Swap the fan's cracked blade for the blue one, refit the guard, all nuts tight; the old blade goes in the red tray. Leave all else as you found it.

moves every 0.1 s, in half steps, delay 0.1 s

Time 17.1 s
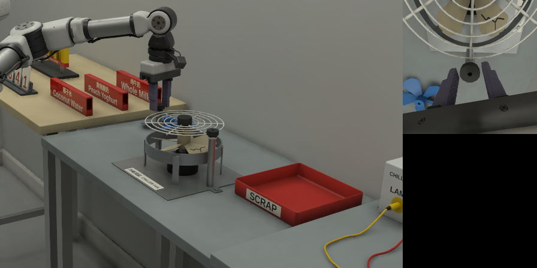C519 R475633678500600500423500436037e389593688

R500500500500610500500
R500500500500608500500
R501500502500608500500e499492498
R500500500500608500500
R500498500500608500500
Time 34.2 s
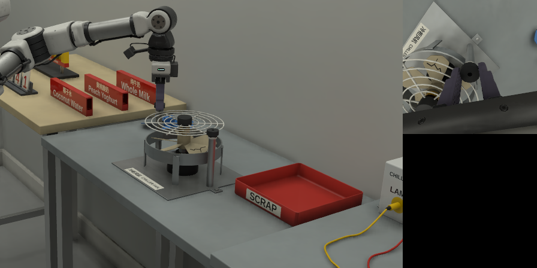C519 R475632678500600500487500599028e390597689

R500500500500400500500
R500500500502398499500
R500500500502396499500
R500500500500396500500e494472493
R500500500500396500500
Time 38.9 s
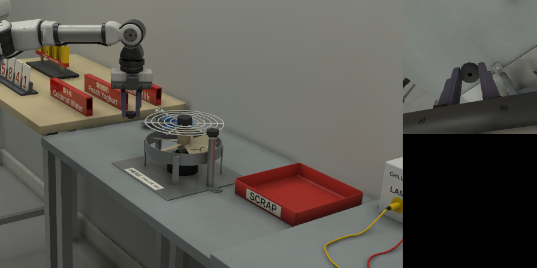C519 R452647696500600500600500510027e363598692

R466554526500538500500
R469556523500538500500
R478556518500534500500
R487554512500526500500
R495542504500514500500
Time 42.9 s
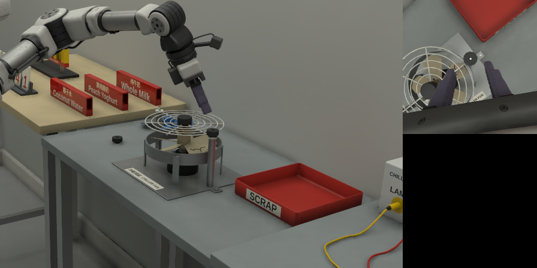C519 R506617630542590508518500402046e410583675

R500500500
hold
R502502499501506504500
R504508501505518511500
R507512502509528516500
R509514504509530518500
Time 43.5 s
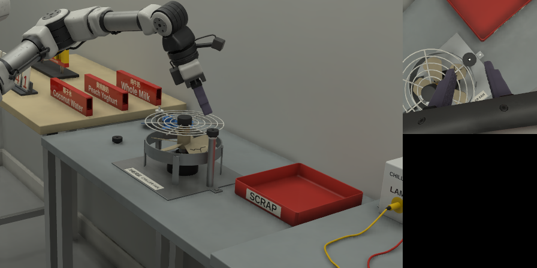C519 R506618630538592507509503401046e413583674

R509514502507530519500
R507514502507530519500
R507512502507530517497
R507512502505532517500
R507514502503532518500
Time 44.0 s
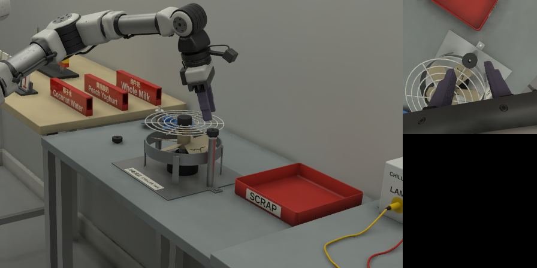C519 R509622631523597504479509403046e420585670

R507514502503532518500
R507512502502532516500
R506514500502532516500
R504516501500530516500
R502516501500530516500
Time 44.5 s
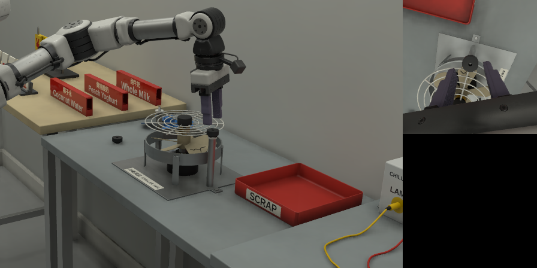C519 R510626631507600501450505414043e427588665

R500520500499526513500
R500526500500514506500
R501528502
R500524500500500500500
R500514500
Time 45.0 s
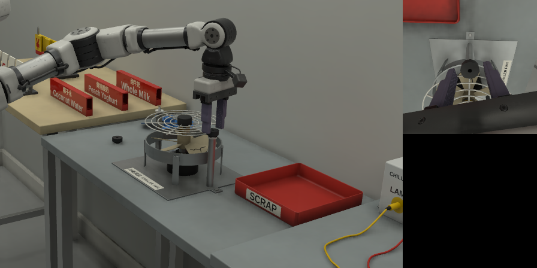C519 R511632631500600500437500422043e430592664

R500506500
hold
hold
hold
R500500500500500500475
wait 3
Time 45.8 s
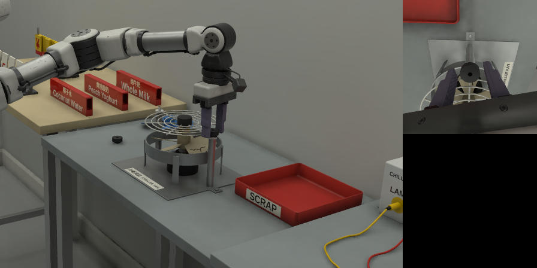C519 R511633631500600500437500422043e430592664

hold
hold
hold
hold
R500500500500476500500
R500498500500436500500
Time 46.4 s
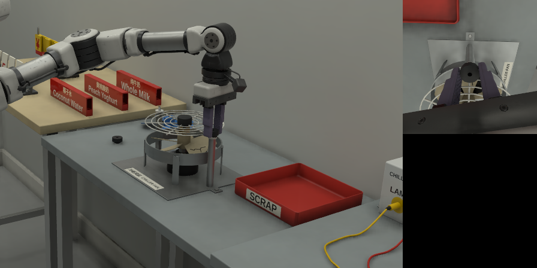C519 R511633631500600500443500418027e430592664

R500498500500406500500
R500498500500396500500
R500498500500396500500
R501498502500396500500
R500498500500396500500e498492499
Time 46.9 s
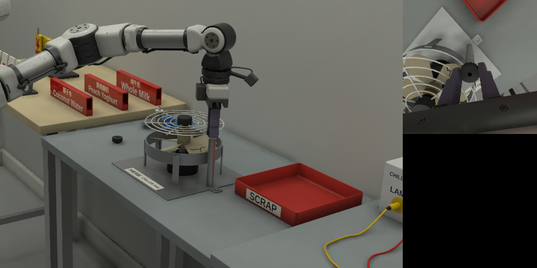C519 R511633631500600500531500405027e429588664

R500498500500396500500
R500498500500396500500
R501498502500396500500
R501498502500396500500
R501498502500396500500
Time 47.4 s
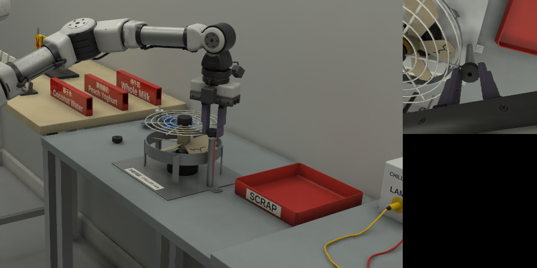C519 R511633631500600500596500473027e428585663

R501498502500396500500
R501498502502396499500e499498498
R501498502502396499500
R501498502500396500500e499494498
R501498502500420500510
